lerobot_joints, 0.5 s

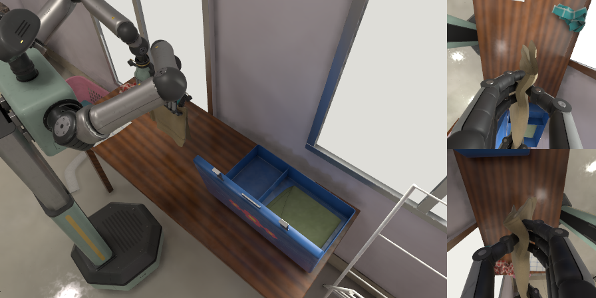R joints 123 33 -120 113 -71 21 -23, 491 -173 403, 0 -1 -100, -99 -15 1, 6, tips 0 -11 142, 23 9 145, 0 13 147, -23 9 147. L joints 118 11 -110 106 -68 22 14, 465 4 403, 1 -1 -100, 99 16 1, 6, tips 0 13 142, 23 -3 146, 0 -11 147, -23 -7 145. Torso joints 903. Base. Camera -23 -1052 1452, 40 45 -80, 75 -66 0
{"right_j1.pos": 122.6, "right_j2.pos": 33.3, "right_j3.pos": -119.6, "right_j4.pos": 112.8, "right_j5.pos": -70.7, "right_j6.pos": 20.6, "right_j7.pos": -23.1, "right_grip.pos": 4, "right_thumb_x.pos": 0.0, "right_thumb_y.pos": -10.6, "right_thumb_z.pos": 142.2, "right_index_x.pos": 23.0, "right_index_y.pos": 8.5, "right_index_z.pos": 144.9, "right_middle_x.pos": 0.0, "right_middle_y.pos": 12.8, "right_middle_z.pos": 146.8, "right_ring_x.pos": -23.0, "right_ring_y.pos": 8.9, "right_ring_z.pos": 146.5, "left_j1.pos": 118.0, "left_j2.pos": 11.4, "left_j3.pos": -109.9, "left_j4.pos": 106.3, "left_j5.pos": -68.1, "left_j6.pos": 21.7, "left_j7.pos": 13.6, "left_grip.pos": 5, "left_thumb_x.pos": 0.0, "left_thumb_y.pos": 12.5, "left_thumb_z.pos": 142.5, "left_index_x.pos": 23.0, "left_index_y.pos": -2.6, "left_index_z.pos": 145.9, "left_middle_x.pos": 0.0, "left_middle_y.pos": -11.2, "left_middle_z.pos": 146.7, "left_ring_x.pos": -23.0, "left_ring_y.pos": -7.0, "left_ring_z.pos": 145.4, "t1.pos": 903.2, "forward.pos": 0.0, "left.pos": 0.0, "turn_left.pos": 0.0}

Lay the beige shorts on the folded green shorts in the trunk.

{"right_j1.pos": 122.6, "right_j2.pos": 33.4, "right_j3.pos": -119.6, "right_j4.pos": 112.8, "right_j5.pos": -70.7, "right_j6.pos": 20.6, "right_j7.pos": -23.2, "right_grip.pos": 0, "right_thumb_x.pos": 0.0, "right_thumb_y.pos": 3.3, "right_thumb_z.pos": 135.8, "right_index_x.pos": 23.0, "right_index_y.pos": 2.1, "right_index_z.pos": 142.0, "right_middle_x.pos": 0.0, "right_middle_y.pos": 0.7, "right_middle_z.pos": 141.5, "right_ring_x.pos": -23.0, "right_ring_y.pos": -1.7, "right_ring_z.pos": 142.2, "left_j1.pos": 118.0, "left_j2.pos": 11.3, "left_j3.pos": -109.8, "left_j4.pos": 106.3, "left_j5.pos": -68.2, "left_j6.pos": 21.8, "left_j7.pos": 13.7, "left_grip.pos": 0, "left_thumb_x.pos": 0.0, "left_thumb_y.pos": -2.6, "left_thumb_z.pos": 135.3, "left_index_x.pos": 23.0, "left_index_y.pos": 6.9, "left_index_z.pos": 141.1, "left_middle_x.pos": 0.0, "left_middle_y.pos": 0.5, "left_middle_z.pos": 142.4, "left_ring_x.pos": -23.0, "left_ring_y.pos": 1.2, "left_ring_z.pos": 141.6, "t1.pos": 903.3, "forward.pos": 37.3, "left.pos": -120.0, "turn_left.pos": -0.4}
